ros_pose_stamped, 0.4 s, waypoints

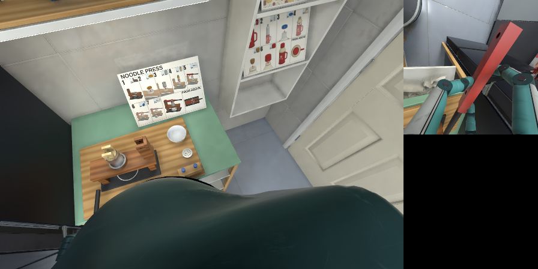R 229 343 84, 14 49 -86, 34 80 50, 66, tips 0 -2 150, 43 25 153, -62 36 153. Base. Camera 89 -29 890, 44 -22 -87, -45 -89 0
pose: {position: {x: 0.2289, y: 0.3429, z: 0.0838}, orientation: {x: 0.185, y: 0.947, z: 0.261, w: 0.024}}
gripper: {position: 0.0655}
thumb: {thumb_x: 0.0000, thumb_y: -0.0019, thumb_z: 0.1499}
index: {index_x: 0.0430, index_y: 0.0248, index_z: 0.1531}
middle: {middle_x: -0.0620, middle_y: 0.0358, middle_z: 0.1525}
base: {forward: 0.0000, left: 0.0000, turn_left: 0.000}

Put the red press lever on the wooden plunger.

pose: {position: {x: 0.2599, y: 0.3051, z: 0.0911}, orientation: {x: -0.039, y: 0.966, z: 0.256, w: -0.024}}
gripper: {position: 0.0506}
thumb: {thumb_x: 0.0000, thumb_y: 0.0124, thumb_z: 0.1400}
index: {index_x: 0.0310, index_y: 0.0184, index_z: 0.1517}
middle: {middle_x: -0.0552, middle_y: 0.0322, middle_z: 0.1536}
base: {forward: 0.0002, left: 0.0000, turn_left: 0.000}
